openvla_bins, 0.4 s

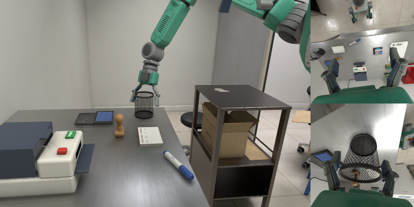R -46 -1 991, -17 99 1, 91 16 -38, 99. L 165 -177 452, -3 95 33, 22 32 -92, 116. Camera 1280, 3 -94 -33

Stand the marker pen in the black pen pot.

129 123 128 128 128 128 249 128 128 128 128 128 128 255
